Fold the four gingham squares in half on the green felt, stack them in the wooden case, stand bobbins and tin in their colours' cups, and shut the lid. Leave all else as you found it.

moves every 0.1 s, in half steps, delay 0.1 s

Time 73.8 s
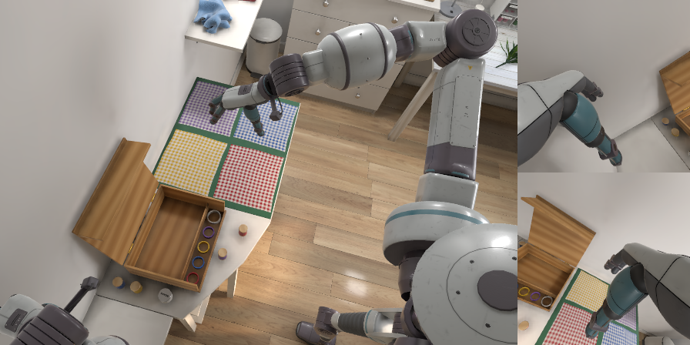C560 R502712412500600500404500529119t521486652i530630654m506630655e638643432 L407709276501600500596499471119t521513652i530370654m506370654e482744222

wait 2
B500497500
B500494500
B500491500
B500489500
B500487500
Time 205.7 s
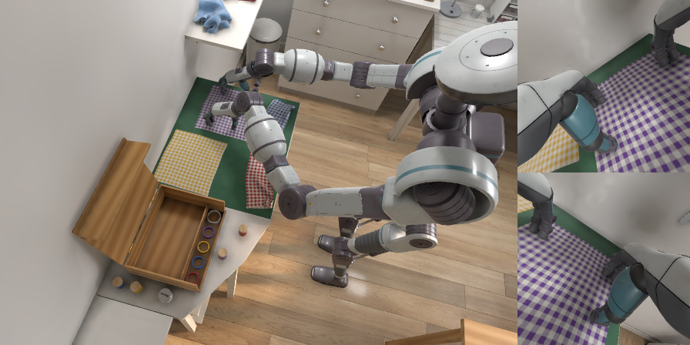C560 R499828541500600500403500525081t521507653i530609654m505609654e640777535 L487828496499600500597501475080t521492653i530392655m506391654e559783384

hold
Rt501500500 Lt501501500
Rm501500500
hold
Rt501502500i500498500m500498500 Lt501497501m500502501
R497506500t500505500i500495500m500495500 L500508500t500494500i500503499m500505500
Ri500494500
Rt500505500i500494500 L500508500t500495500i500504500
R500506500t500505500i500495500m500495500 L499506499t501494500i500506500m500505500
Rt500505500i500495500 Lm500505500
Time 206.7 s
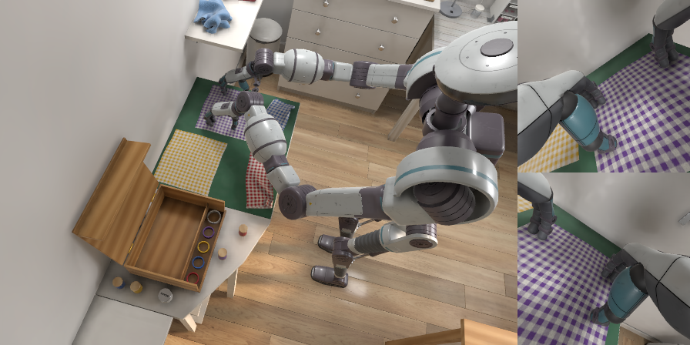C560 R499828541500600500403500525075t521509653i530602654m506607654e639777535 L487828496500600500597500475075t521490653i530395654m505394654e560783384

Rt500505500i500495500m500495500 Li500505500
Rt500506500i500495500m500495500 Lt500495500i500505500m500505500
Ri500495500 Lt500495500i500505500m500505500
Rt500505500i500495500m500495500 Lt500495500i500505500
Rt500505500i500495500m500495500 L499508501t500495500i500505500m500505500
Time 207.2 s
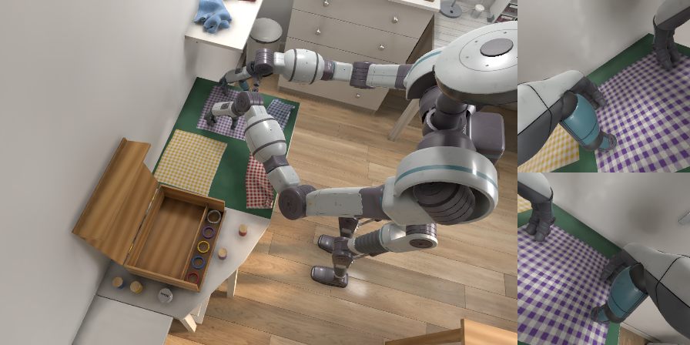C560 R499828541500600500403500525066t521513653i530595655m506602654e639777535 L487828496500600500597500475065t521487653i529404654m505399654e559783384

Rt500505500i500495500 Lt500494500i500504500m500505500
Rt500505500i500495500m500495500 Li500504500
Rt500505500i500495500m500495500 Li500504500m500505500
Rt500505500i500495500 Lt501494500i500504500m500505500
Rt500505500i500495500m500496500 L499506499i500504500m500505500
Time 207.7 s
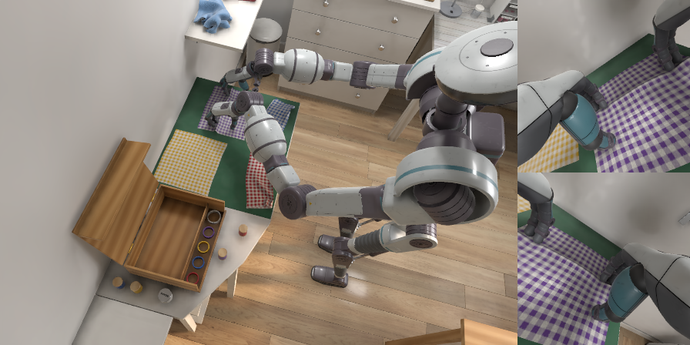C560 R499828541500600500403500525056t521516653i530589655m506596654e639777535 L487828496500600500597500475057t521485653i529410654m505404654e559783384

Rt500506500i500494500m500496500 Lt501494500i500505500m500505500
Rm500496500 L499508499t501494500m500505500
Rt501505500i500493499m500496500 Lt500494500i500505500m500505500
Rt500505500i500493499m500496500 Lt500494500i500505500m500505500
Rt500505500i500494500m500496501 Lt500494500i500505500m500505500
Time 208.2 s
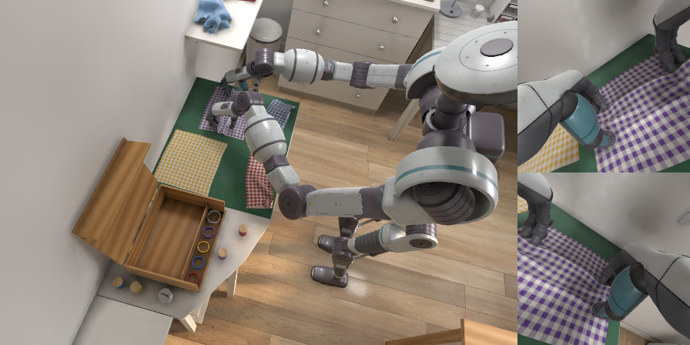C560 R499828541500600500403500525045t521521653i530583655m506590654e639777535 L487828496500600500597500475047t521481653i529414655m505412654e560783384

R499508501t500506500i500496500m500496500 Lt500494500i500506500m500505500
Ri500496500m500495500 Lt500494500i500506500m500505500
Rt500506500i500495500m500495500 Lt500493500i500507500m500505500
Rt500507500i500495500m500495500 Lt500494500i500508499m500505500
R500506500t500507500i500494500m500495500 Lt500494500i500503499m500505500
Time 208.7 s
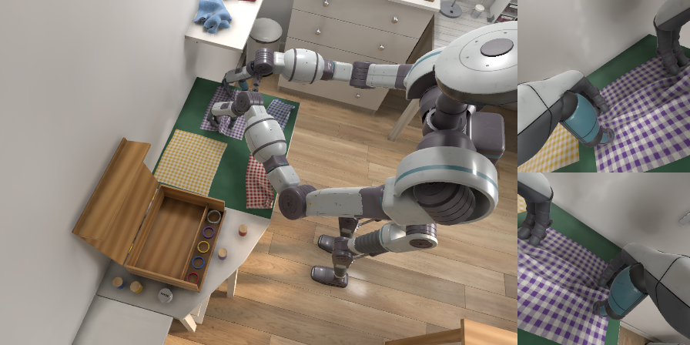C560 R499828541500600500403500525034t521525654i530577655m506583654e639777535 L487828496499600501597501475035t521475653i529419656m505419654e560783384

Rt500507500i500493500m500495500 Lt500493500m500505500
R500508500t501507499i500493499m500495500 Lt500493500m500505500
Rt500507500i500492499m500495500 L497508500t500492500m500505500
Rt500506500i500497499m500495500 Lt501491499m500505500
Rt500505500m500495500 Lt501490499m500505500
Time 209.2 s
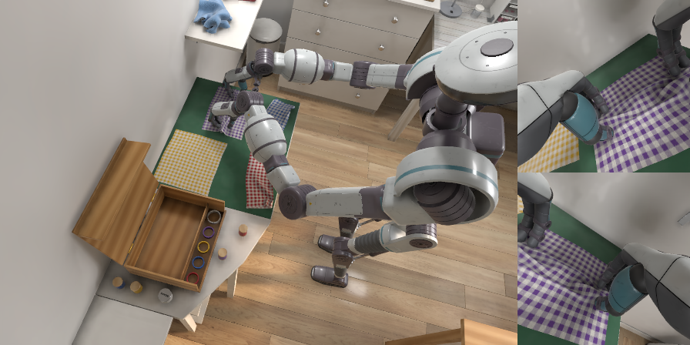C560 R499828541499600500403499525018t521535653i530570655m506576655e639777535 L487828496500600500597500475025t521470654i529422655m505426655e559783384

Rt500506500m500495500 Lt501491499m500505500
Rt500507500m500495500 L499506499t500493500m500505500
Rm500495500 Lt500494500m500505500
R499508501t500509499m500495500 L499508499t500494500m500505500
R499506501t500509499m500495500 Lt500493499m500505500
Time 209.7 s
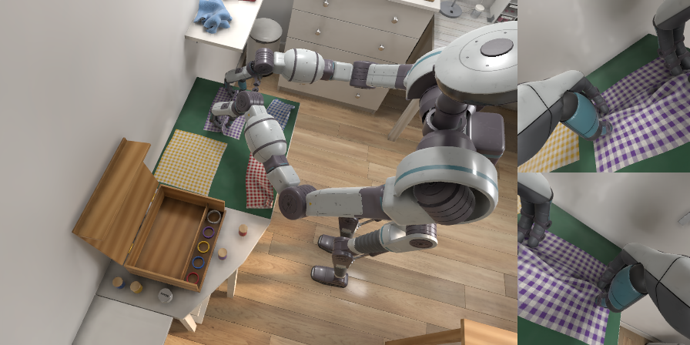C560 R499827541500600500403500525010t521539654i530570655m506568655e639777535 L488828496500600500597500475013t522461654i529422655m505434655e560783384

Rt500509499m500495500 Lt500492499m500505500
R499508501t500504499m500495500 Lt500492499
Rt500507498i500496499m500499499
Rt501511497i500493498m500498499 Lt500495500
Rt501514496i500492497m500498498 L500510500t500494500
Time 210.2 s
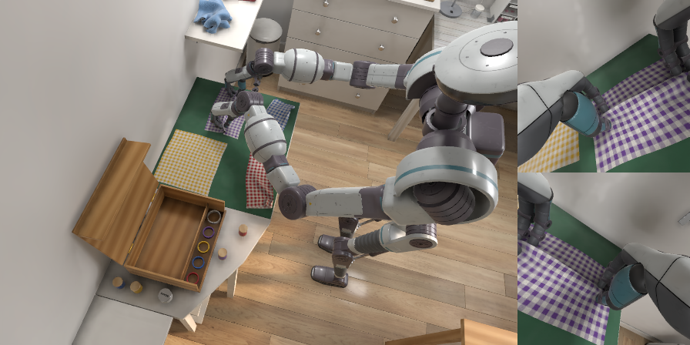C560 R499827541500600500403500525005t521542654i530571655m506563654e639777535 L487828496500600500597500475004t522455654i529422655m505439655e560783384

Lt500493499
Ri499492498 L497510500t500492499
hold
L497508500t500492498i500503500m501503499
Lt501489496i500505499m501504498
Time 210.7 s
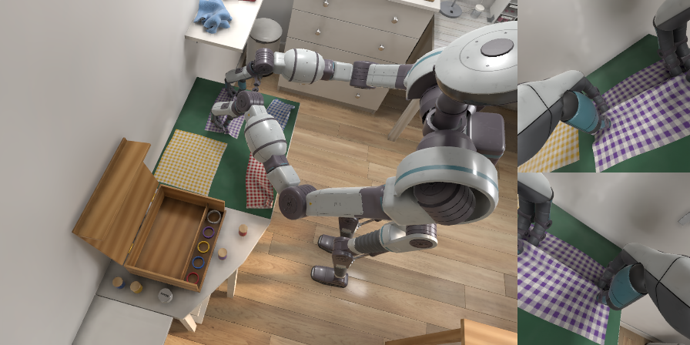C560 R499827541500600500403500525003t521544654i530571656m506562653e639777535 L487828496500600500597500475001t522452655i529422655m505438655e560783384

Lt501488496i500506499m501505498
hold
Li500502499
L499510499
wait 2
L500508500
R499508501
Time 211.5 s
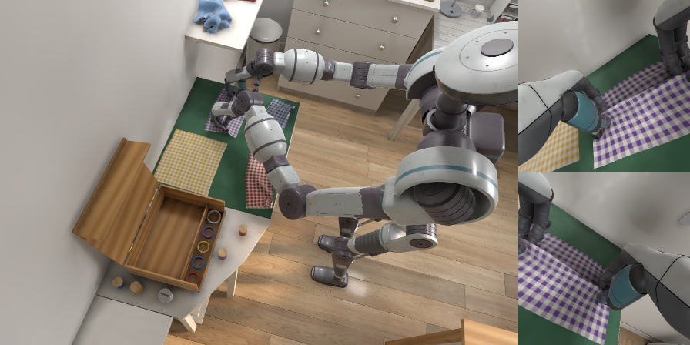C560 R499827541500600500403500525002t521544654i530571656m506562653e639777535 L487828496499600500597501475000t523449654i529427653m506438655e560783384

hold
L499510499
hold
hold
hold
L499508499
hold
hold
R499506501
hold
hold
R499508501
hold
L500510500
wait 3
R499506501
L499508499
hold
hold
L500506500
R500502500501500501500 L500504500500500500500
R500498500501500504500 L500498500500500503500
R500492500501500504500 L500494500501500504500
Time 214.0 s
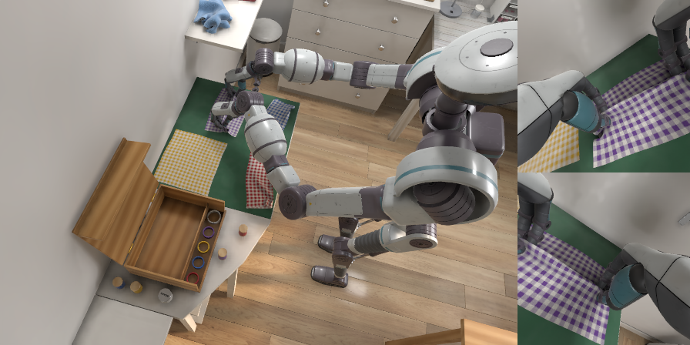C560 R499827541499600500403499525002t520544654i530571656m506562653e640778535 L487828496499600500597501475000t523448653i529427653m506438656e560784383

R501486501502500507500 L501486499502498507500
R501480499503500508500 L501482499503498508500
R503480497503500508500 L503480500503500508500
R501480499503500511500 L503480500504500510500
R501480499503500511500 L501480499503500511500
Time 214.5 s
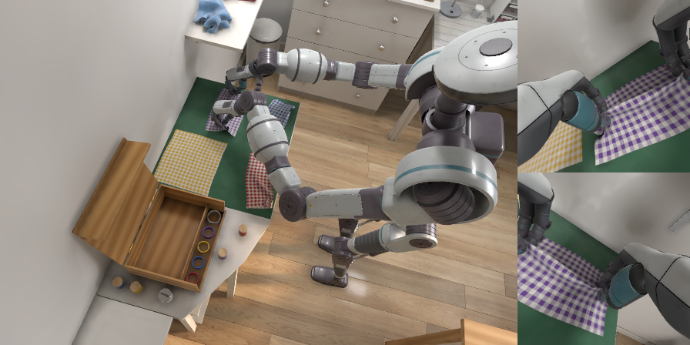C560 R499823541493600502403492525000t521549652i529567655m506562653e644778535 L487823496492600502597508475000t524447653i529427653m506438656e560785381

R503484500503500511500 L501482499503500511500
R501480501503500511500 L501480499503500511500
R501482501503500511500 L503482500503500511500
R501484499503500511500 L503484500503500511500
R501486499504500513500 L500486500502500513500
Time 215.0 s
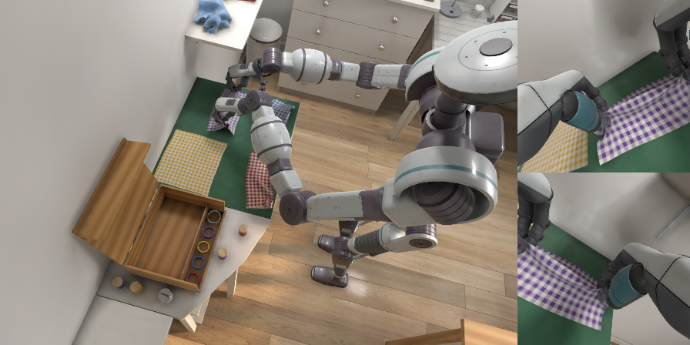C560 R499818541482598505405482524000t521549652i529567655m506562653e649779535 L487818496482598505595518476000t524447653i529427653m506438656e561786379

R500484500503500514500 L497484500503500514500
R499484501503500514500 L497486500504500513500e497502489
R497484500503500514500 L499484499504500513500e496500487
R497484500503500511500 L497484500503500511500
R497484500503500511500 L499484501503500511500
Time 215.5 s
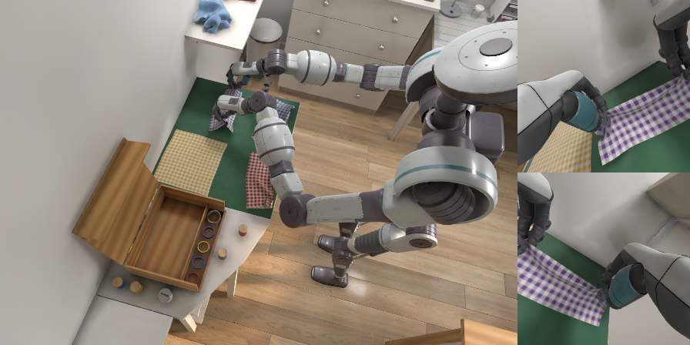C560 R498813541471595508408470524000t521549652i529567655m506562653e653781534 L486813496471595508592530476000t524447653i529427653m506438656e561787376

R497482500504500513500 L499484501502500513500
R497484500504500513500 L499484501502500513500
R497482500503500511500 L496482501503500511500
R496482501502500510500 L494482500504500510500
R493482502502500510500 L494482500504500510500
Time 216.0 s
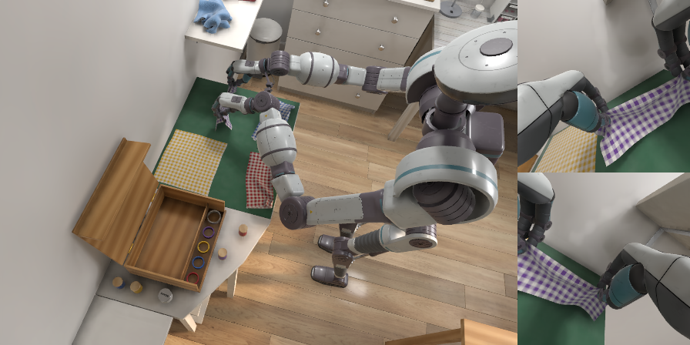C560 R497808541461592510411460523000t521549652i529567655m506562653e656782533 L485809497462592510589540477000t524447653i529427653m506438656e561787375

R493482502502500510500 L494482500502500510500
R493480502503500511500 L493480502502500510500
R493480502504500510500 L492480503502500510500
R493484502503500508500 L493482502503500508500
R494486503502500507500 L493486502503500508500
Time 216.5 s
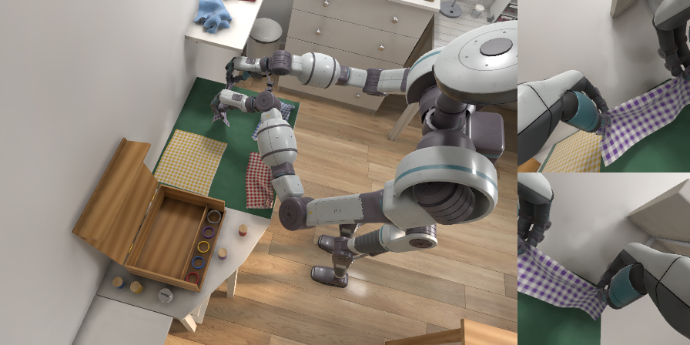C560 R494803542454588512415452522000t521549652i529567655m506562653e656784531 L483804497454588512585548478000t524447653i529427653m506438656e560787374

R496490501502500507500 L494488500502500507500e491496497
R496492501 L496492501
R497496500 L496494501500500503500
R499496501501500501500 L499498501501500501500
hold
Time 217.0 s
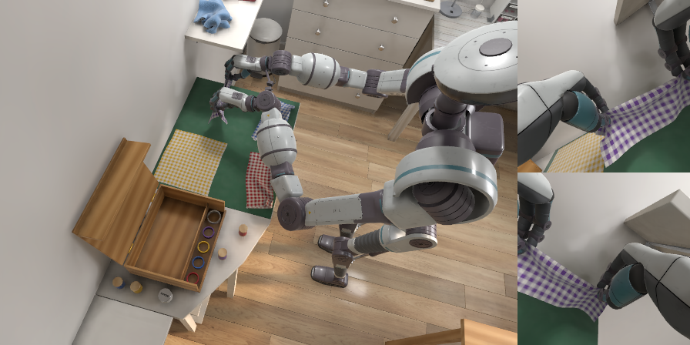C560 R493801542450586513417449521000t521549652i529567655m506562653e656785530 L481801498450586513583552478000t524447653i529427653m506438656e559786373

hold
hold
L500500500
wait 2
R496500501 L496500501
R490500504 L492500503
R483500506 L485500505
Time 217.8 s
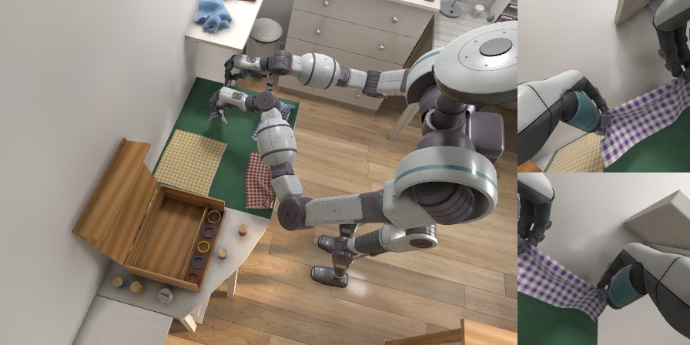C560 R492800543450585514417448521000t521549652i529567655m506562653e655785530 L481801498450586513583552479000t524447653i529427653m506438656e559786374

R477502506 L477502506
R472502506499500501500 L472502506
R470502508 L470502508500500503500
R472504506 L472502506
R475504506 L476504508
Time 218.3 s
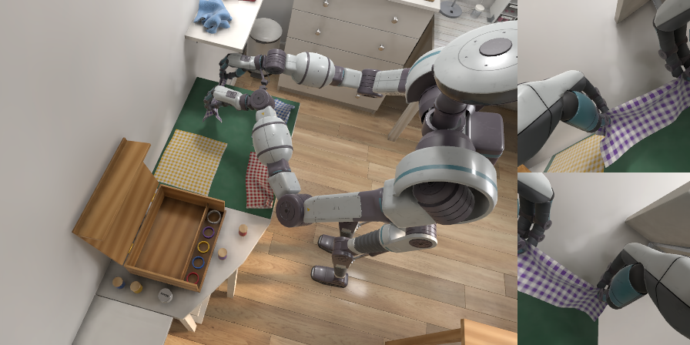C560 R486801544449585513417448521000t521549652i529567655m506562653e649784530 L474801499449585513582552479000t524447653i529427653m506438656e557784376

R483506503500500503500 L483504506e492490506
R490508504 L490508504501500501500e493494502
R497512503 L496510501
R501516499 L501516499
R508522497 L508520497
